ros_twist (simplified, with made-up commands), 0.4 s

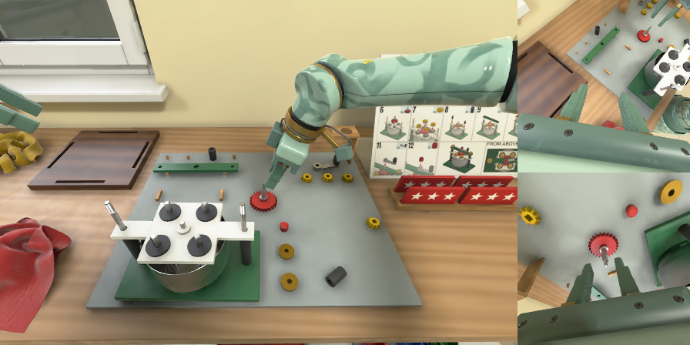R 565 -31 936, 8 33 -94, -97 25 0, 34. L 540 366 1090, 30 -53 -79, -87 -48 0, 50. Base. Head 0 42. Camera 193 0 1280, 74 0 -67, 0 -100 0

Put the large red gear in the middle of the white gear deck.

right_twist: {linear: {x: 0.004, y: 0.033, z: -0.082}, angular: {x: 0.02, y: 0.00, z: 0.00}}
right_gripper: {position: 0.034}
left_twist: {linear: {x: 0.000, y: 0.000, z: 0.000}, angular: {x: 0.00, y: 0.00, z: 0.00}}
left_gripper: {position: 0.050}
cmd_vel: {linear: {x: 0.000, y: 0.000}, angular: {z: 0.000}}
head: {pan: 0.00, tilt: 0.00}
